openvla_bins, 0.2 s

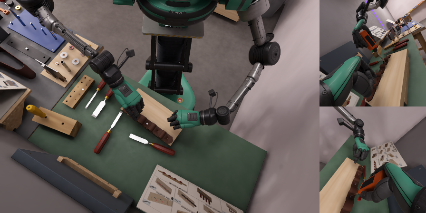R -92 0 750, 5 46 88, 71 61 -36, 37, tips 27 8 125, 21 61 127, 4 59 129, -13 72 121, -27 92 108. L 53 59 833, -53 28 80, 85 17 51, 0, tips 21 -44 81, 18 -48 125, 6 -44 74, -10 -40 66, -22 -39 60. Base. Camera 1732, 4 -33 -94

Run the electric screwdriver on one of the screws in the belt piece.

128 128 128 128 128 128 59 128 128 128 128 128 128 128 128 128 128 128 128 128 128 128 128 128 128 128 128 128 0 128 128 128 128 128 128 128 128 128 128 128 128 128 128 128 128 128 128
